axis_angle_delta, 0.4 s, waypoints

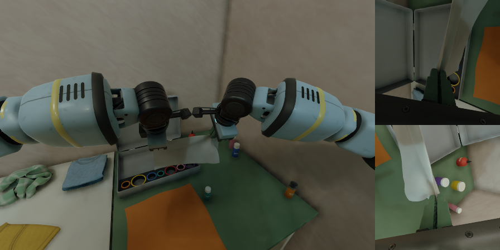R 641 -160 1009, 57 5 -82, 82 8 57, 2. L 620 37 1008, 56 5 -83, -82 -7 -56, 3. Base. Head -7 28. Camera 224 -11 1274, 88 -11 -47, -12 -99 0

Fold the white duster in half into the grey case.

right position: 0.1 -0.1 0.0; rotation: 0.05 1.00 0.00 0.5; gripper: 0.5
left position: 0.0 -0.1 0.0; rotation: 0.26 0.67 0.69 0.7; gripper: 0.5
base: 1.0 -1.9 10.0
